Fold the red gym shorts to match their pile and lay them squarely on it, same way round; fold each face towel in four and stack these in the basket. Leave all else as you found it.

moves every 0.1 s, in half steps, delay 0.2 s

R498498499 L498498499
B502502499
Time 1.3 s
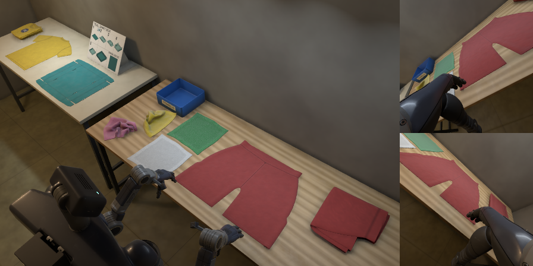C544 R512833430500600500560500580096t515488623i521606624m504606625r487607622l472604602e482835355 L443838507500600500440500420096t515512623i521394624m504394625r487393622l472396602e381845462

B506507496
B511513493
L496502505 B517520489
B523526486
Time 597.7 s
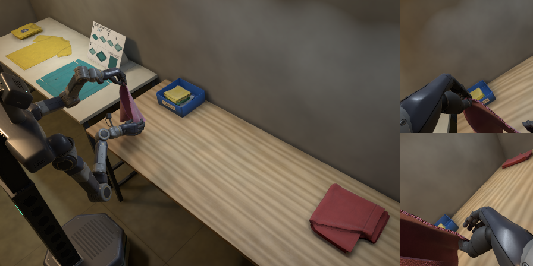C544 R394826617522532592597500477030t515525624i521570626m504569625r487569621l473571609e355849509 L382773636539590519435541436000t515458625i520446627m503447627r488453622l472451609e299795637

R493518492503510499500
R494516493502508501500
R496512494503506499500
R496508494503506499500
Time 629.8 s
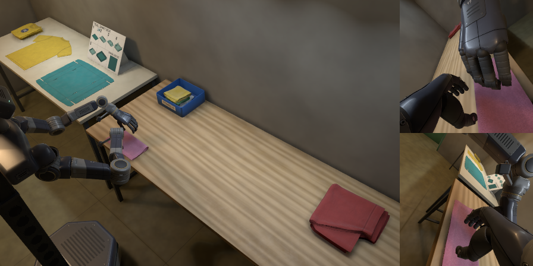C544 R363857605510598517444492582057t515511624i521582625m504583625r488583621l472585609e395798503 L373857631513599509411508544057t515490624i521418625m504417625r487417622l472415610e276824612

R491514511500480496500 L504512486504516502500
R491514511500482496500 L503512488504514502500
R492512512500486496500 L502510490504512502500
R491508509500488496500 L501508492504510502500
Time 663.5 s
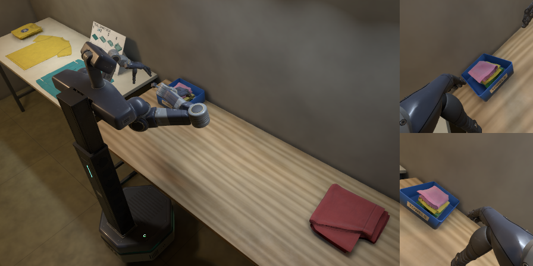C544 R454817647503598519559482579096t515487623i521606624m504606625r487606622l472604603e486766555 L390814707512599498416509446096t515512623i521396625m504394625r487393622l472398604e322831686

hold
R499500497
hold
hold
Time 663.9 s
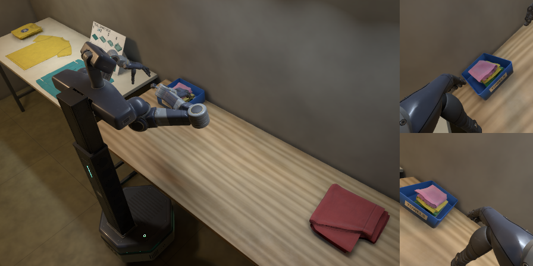C544 R454817646503598519559483579096t515487623i521606624m504606625r487606622l472604603e486765554 L390814706512599498416508446096t515512623i521396625m504394625r487393622l472398604e321830686

hold
hold
hold
hold
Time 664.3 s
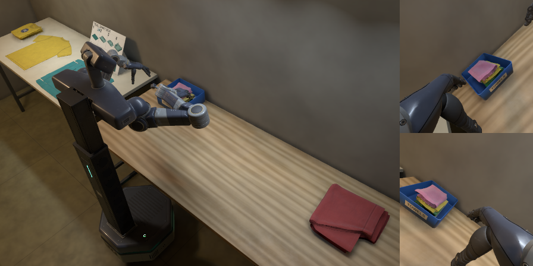C544 R454817646503598519559483579096t515487623i521606624m504606625r487606622l472604603e486765554 L390814706511599498416508446096t515512623i521396625m504394625r487393622l472398604e321830686

hold
hold
hold
hold
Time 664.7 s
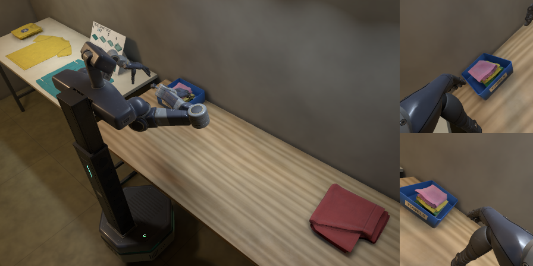C544 R454817646503598519559483579096t515487623i521606624m504606625r487606622l472604603e486765554 L390814706511599498416508446096t515512623i521396625m504394625r487393622l472398604e321830686

done
